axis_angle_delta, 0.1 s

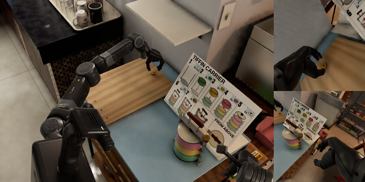R 586 -226 256, -11 27 -96, 92 39 0, 35, tips 15 22 124, 23 71 125, 6 71 125, -10 40 66, -22 39 59. L 696 507 63, 0 -1 -100, -97 23 0, 38, tips 15 -20 125, 24 -73 126, 6 -73 126, -10 -40 66, -21 -40 59. Base. Camera 111 -484 1088, 30 62 -73, 90 -43 1

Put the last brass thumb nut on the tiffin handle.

right position: 0.0 0.0 0.0; thumb: 0.0 0.0 0.0; index: 0.0 0.0 0.0; middle: 0.0 0.0 0.0; ring: 0.0 0.0 0.0; little: 0.0 0.0 0.0
left position: 0.2 0.7 -0.5; rotation: 0.62 -0.23 0.75 0.7; gripper: 3.8; thumb: 0.0 0.0 0.0; index: 0.0 0.0 0.0; ring: 0.0 0.0 -0.1; little: -0.1 0.0 -0.1
base: 0.0 0.0 0.0
